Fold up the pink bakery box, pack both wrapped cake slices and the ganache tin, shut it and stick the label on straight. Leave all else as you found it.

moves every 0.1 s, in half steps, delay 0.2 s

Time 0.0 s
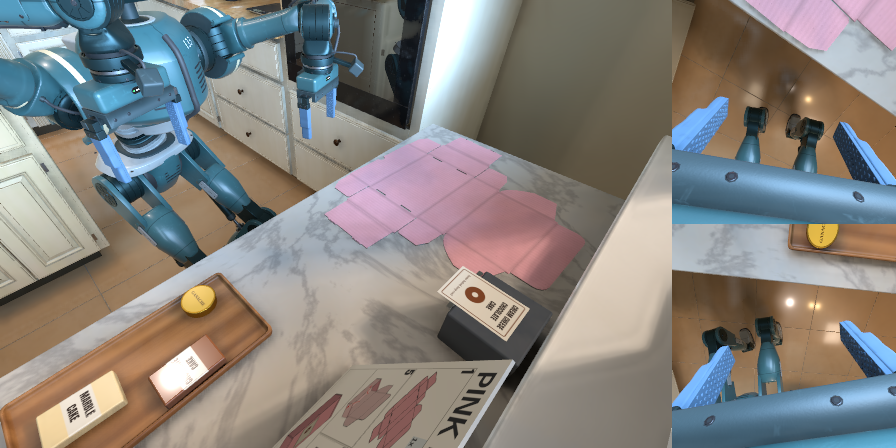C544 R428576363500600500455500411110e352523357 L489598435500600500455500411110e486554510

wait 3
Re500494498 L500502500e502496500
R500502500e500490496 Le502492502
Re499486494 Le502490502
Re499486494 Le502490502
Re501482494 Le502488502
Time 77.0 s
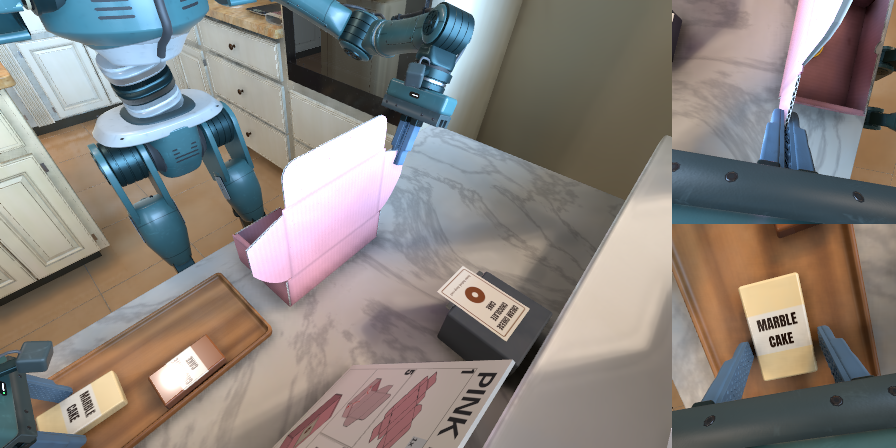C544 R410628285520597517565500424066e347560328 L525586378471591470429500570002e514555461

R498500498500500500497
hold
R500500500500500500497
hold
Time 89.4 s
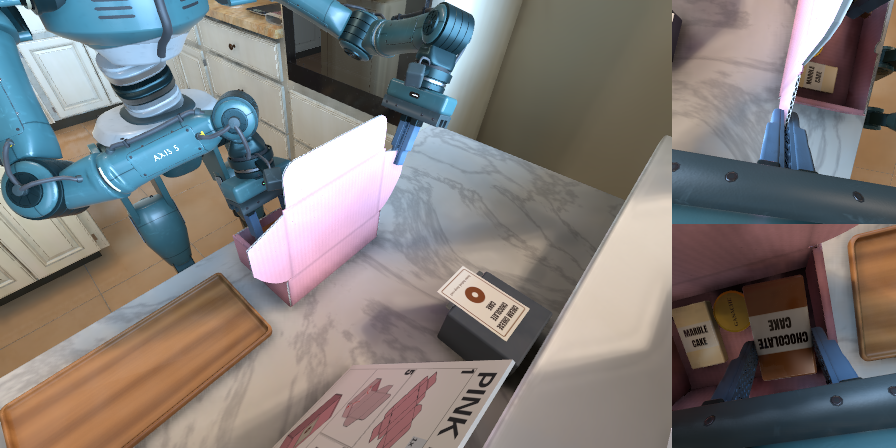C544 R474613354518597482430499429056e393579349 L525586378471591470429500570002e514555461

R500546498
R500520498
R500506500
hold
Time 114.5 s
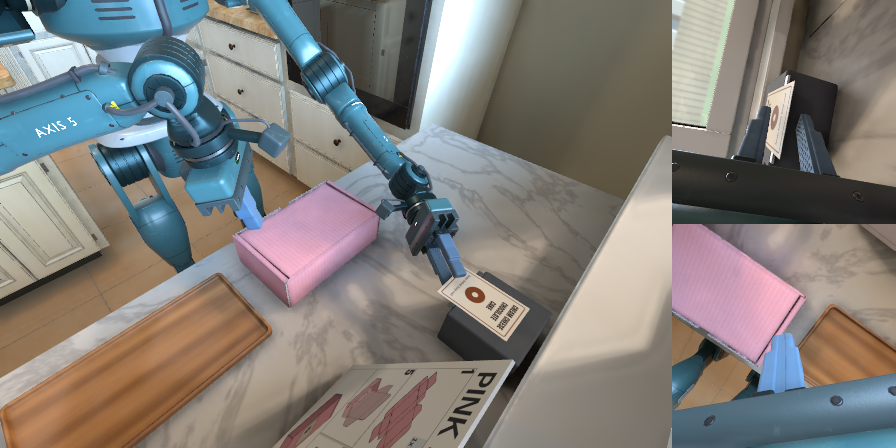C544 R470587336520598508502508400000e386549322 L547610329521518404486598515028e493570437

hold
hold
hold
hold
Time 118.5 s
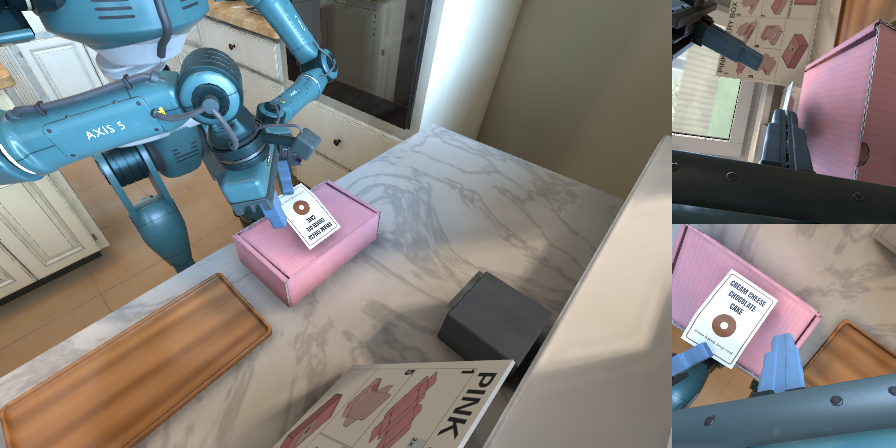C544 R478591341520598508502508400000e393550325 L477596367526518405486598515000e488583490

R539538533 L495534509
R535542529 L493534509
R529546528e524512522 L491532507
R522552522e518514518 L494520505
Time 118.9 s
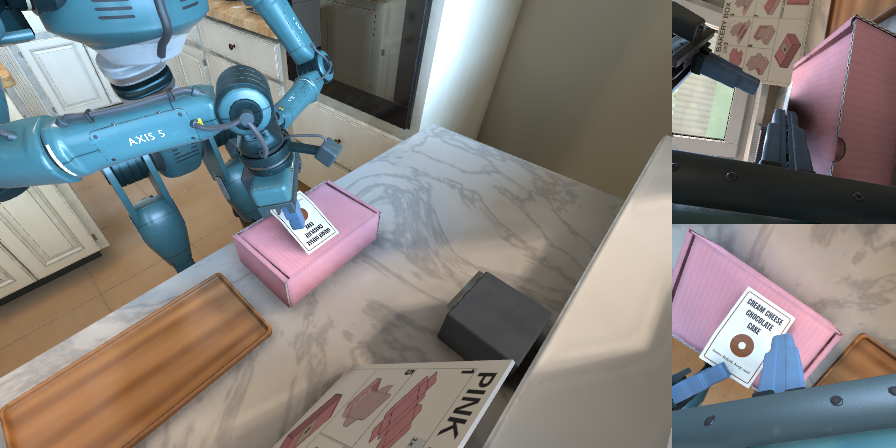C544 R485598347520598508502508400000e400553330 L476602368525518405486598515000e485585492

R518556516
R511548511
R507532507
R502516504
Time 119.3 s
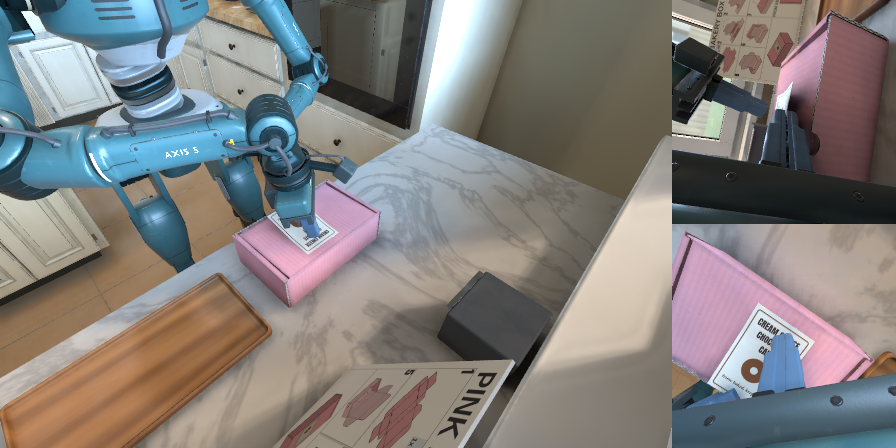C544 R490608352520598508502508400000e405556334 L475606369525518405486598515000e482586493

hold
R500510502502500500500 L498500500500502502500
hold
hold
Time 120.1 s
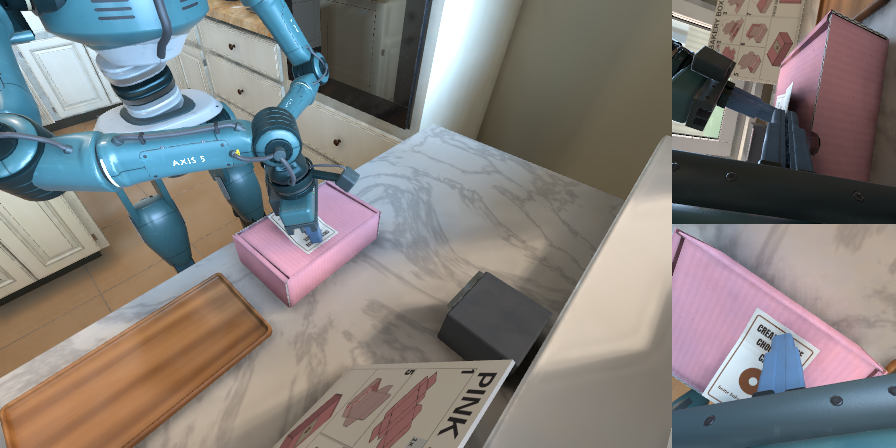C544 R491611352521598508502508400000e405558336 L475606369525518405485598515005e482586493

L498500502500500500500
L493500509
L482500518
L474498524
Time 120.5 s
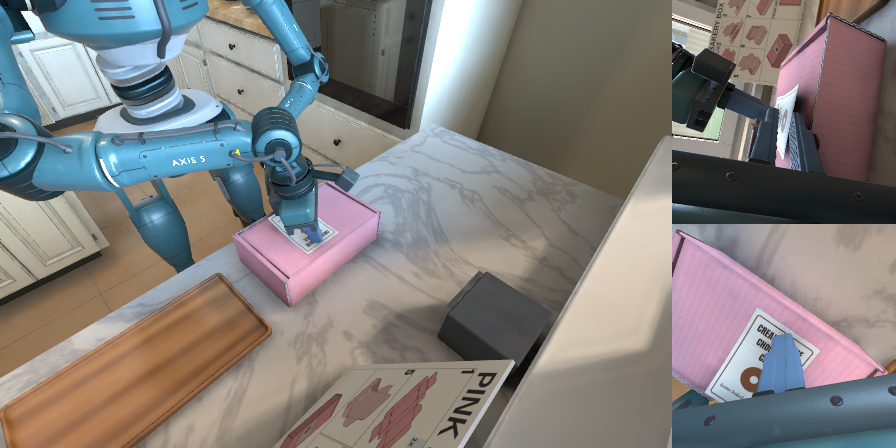C544 R491611352521597508502508400000e405558336 L474606369524518405486598515013e482586493

L474500526500500502487
L480510522505500506500
L486522517509498509500
L491532511513498511500
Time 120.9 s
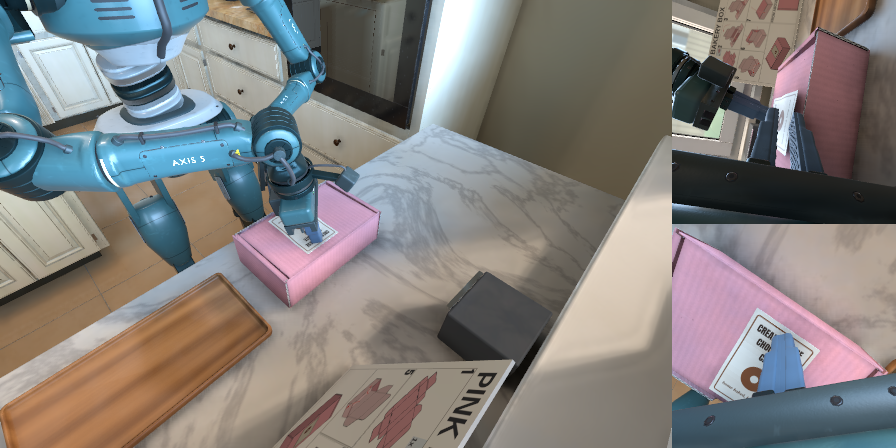C544 R491611352521597508502508400000e405558336 L470606374524518405485598515012e480586497

L494538505515498515500
L504538496515500515500
R498510504 L509534491513500513500
R489510513 L509522493509500509500
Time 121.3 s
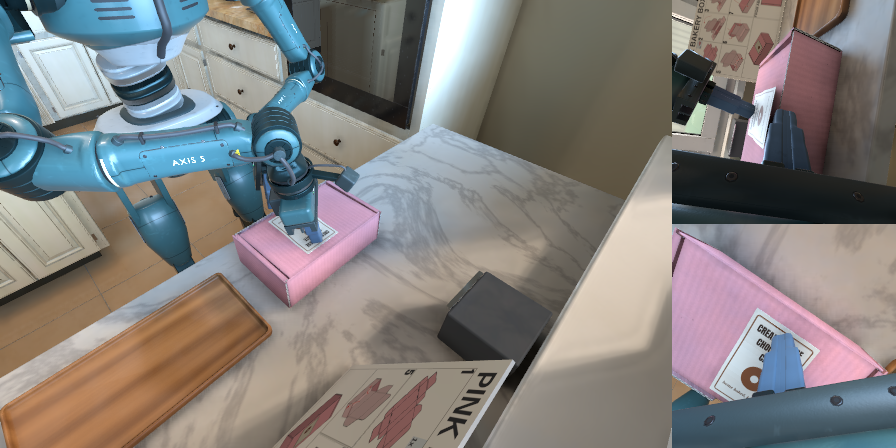C544 R491611352521597508502508400000e405558336 L467612376523528407477595523000e479586498

R476510524
R467512535
R463512535 L504502498
R463510537
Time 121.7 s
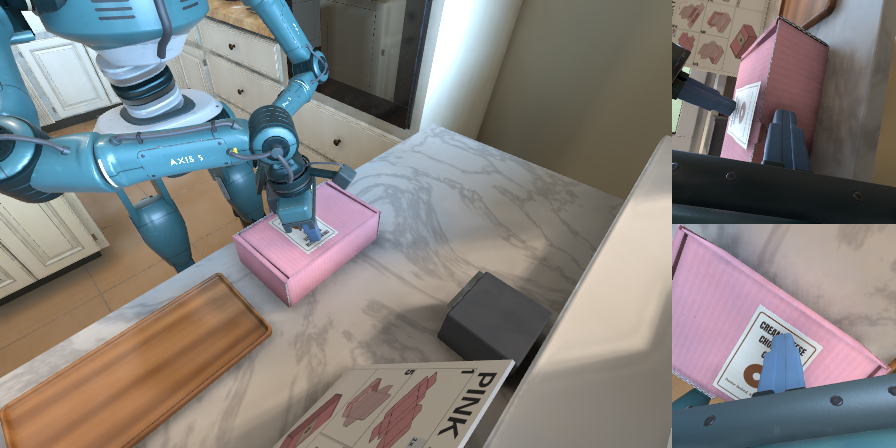C544 R489611354522597508502508400000e404558335 L468616375521535409471591529000e482585495

R463512535
R463512535
R463510535
R463510535
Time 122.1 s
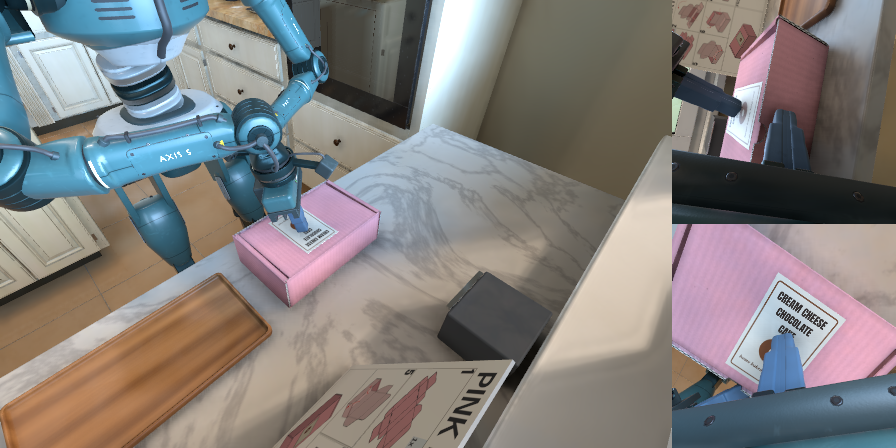C544 R483612360522597507502507400000e399561334 L468616375521536409471591529000e482585495

R463510535
R463510535
R465510533
R476510522
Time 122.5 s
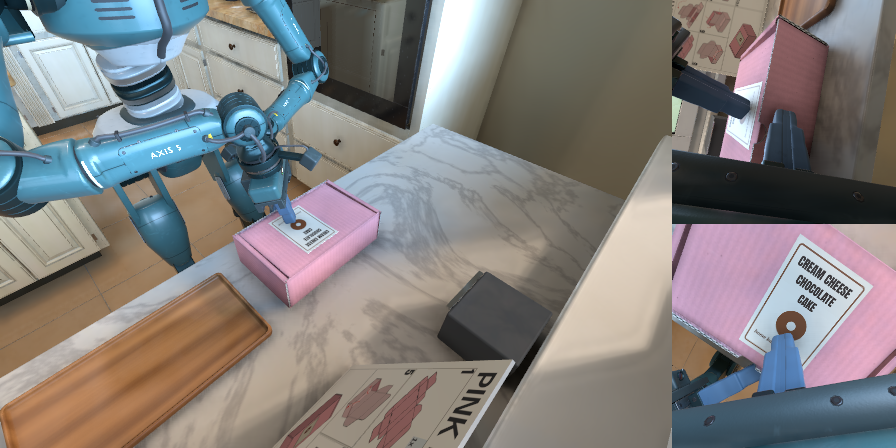C544 R477612366522597508502507400000e395563334 L468616375521536409471591529000e482585495

R485510513
hold
hold
hold
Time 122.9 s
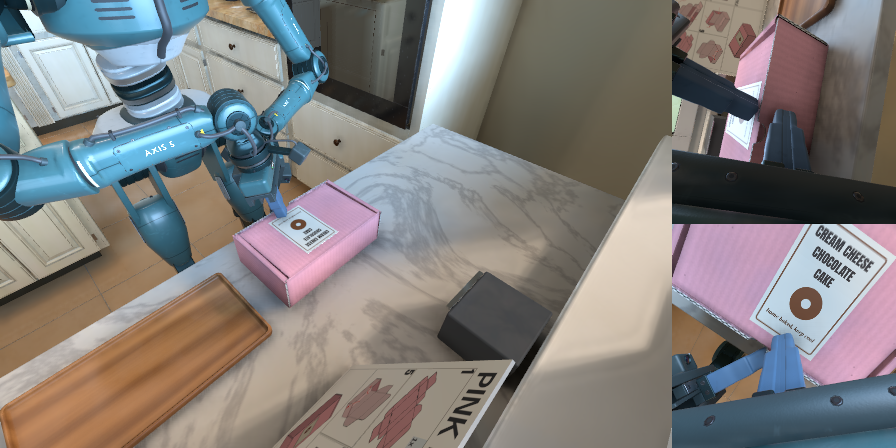C544 R473612370522597508502508400000e393564334 L468616375521536409471591529000e482585495

R493470493502502502540e499482488 L499484516
R490436479500504500540 L495468535502498502540
R480426454497512492540 L498456542502500502540e525472532
R464444437497518488540 L504454540502500504540e533468529
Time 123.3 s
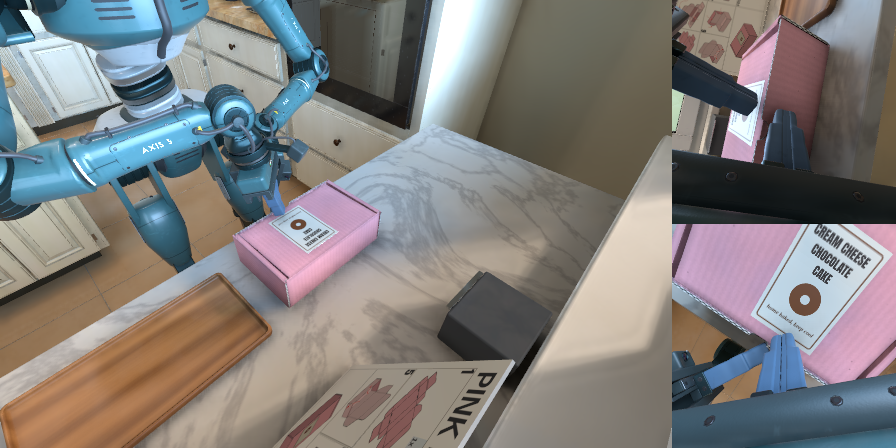C544 R472608369522597508501508400004e393563333 L468614377521536409471591529000e482585496

R457454424497524486540 L513452535504500504540
R455456424497524484540 L515452533504500504540
R455456426495524484540 L517450533502500504540
R457458430495522486540 L517454531502500504540
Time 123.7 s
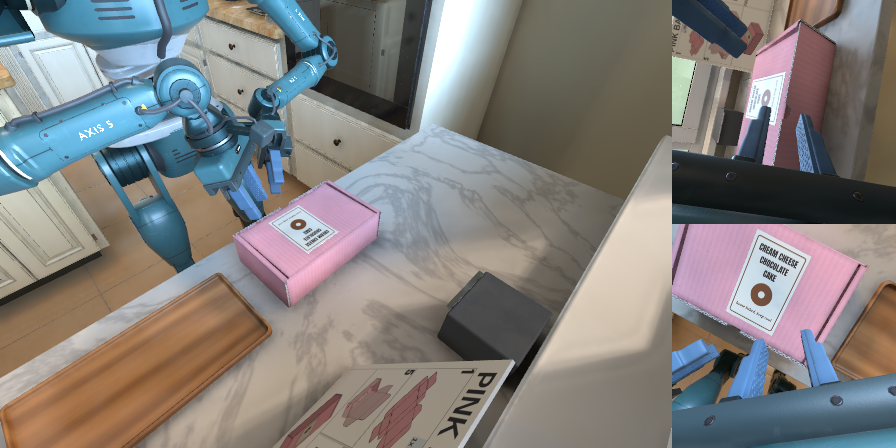C544 R465596356531595502488506401040e383558326 L469604386520539410468589532033e488578503

R474474456497514492540 L510472519502500502540
R490492483500504498540 L505490508500500500540
R500500498500500500539 L502500500500500500540
L500502500500500500537
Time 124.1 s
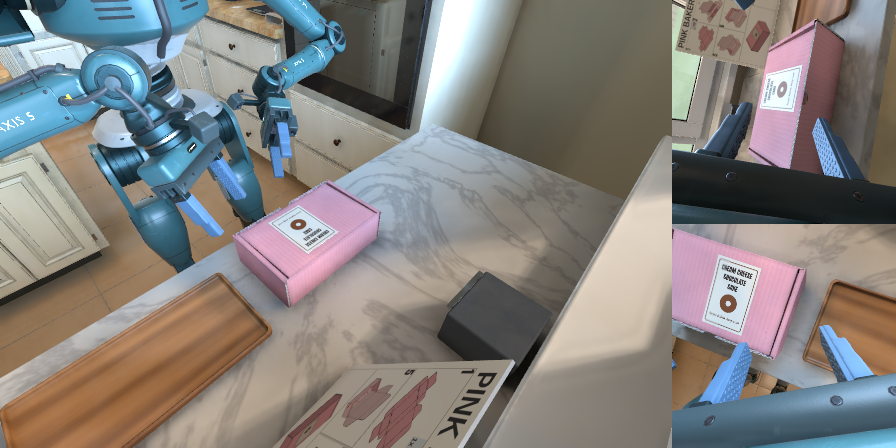C544 R458589344539592495476505403076e368554322 L472597391519541411467588533069e494571508

hold
L500500500
hold
hold
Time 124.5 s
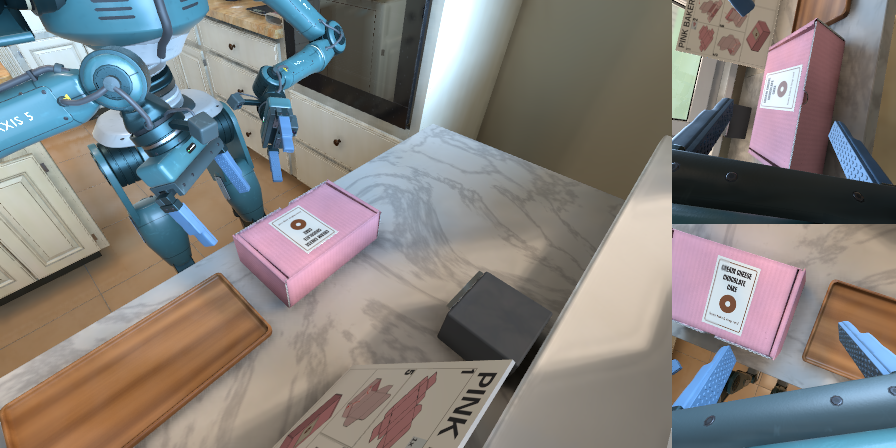C544 R458589344538592495476505403110e368554322 L472597391519541411467588533105e494570508

hold
hold
hold
hold
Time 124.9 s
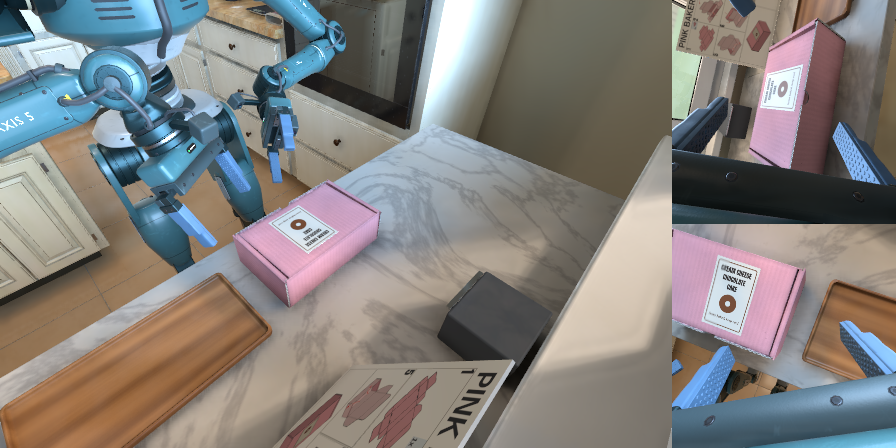C544 R458589344538592495476505403110e368554322 L472597391519541411467588533110e494570508

hold
hold
hold
hold
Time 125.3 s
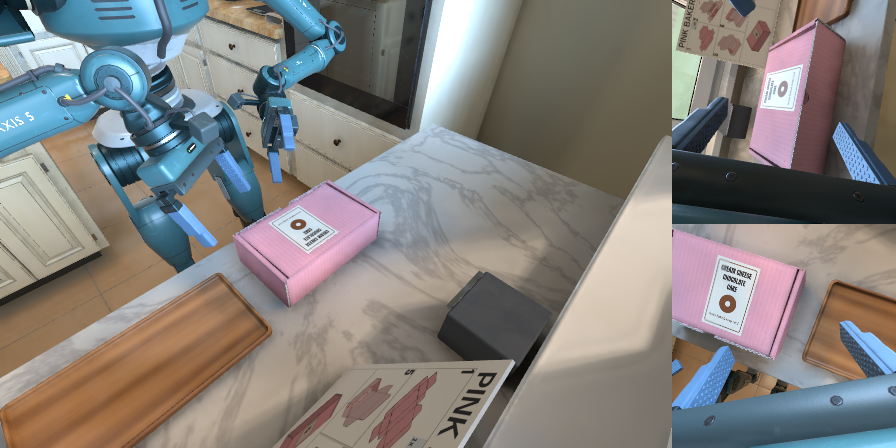C544 R458589344538592495476505403110e368554322 L472597391519541411467588533110e494570508

done
